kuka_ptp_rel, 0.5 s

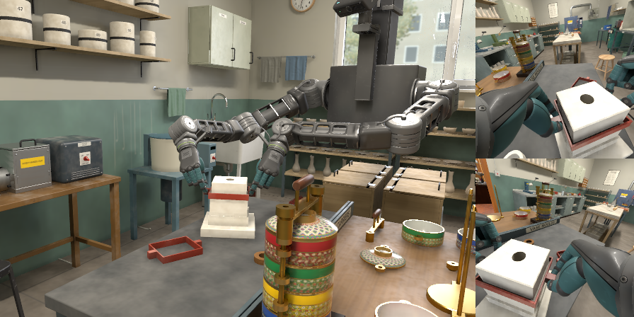R joints 55 32 -34 52 84 -73 -26, 679 -267 126, -21 36 -91, 84 55 2, 2, tips 15 34 124, 16 58 125, 7 45 62, -10 43 56. L joints 70 -2 -86 75 26 -84 122, 596 -146 127, 24 -34 -91, -82 -57 -1, 3, tips 15 -34 124, 16 -57 126, 6 -45 63, -10 -43 55. Torso joints 371. Base. Camera 1515 492 424, -78 -60 -18, -61 79 3

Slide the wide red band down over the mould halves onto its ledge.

R: PTP_REL {A1 -1.53, A2 -2.23, A3 0.06, A4 -5.31, A5 0.16, A6 2.78, A7 -5.17}
R: GRIP(0.0)
L: PTP_REL {A1 -2.99, A2 -1.18, A3 -2.70, A4 -3.93, A5 -2.80, A6 3.77, A7 1.76}
L: GRIP(0.0)
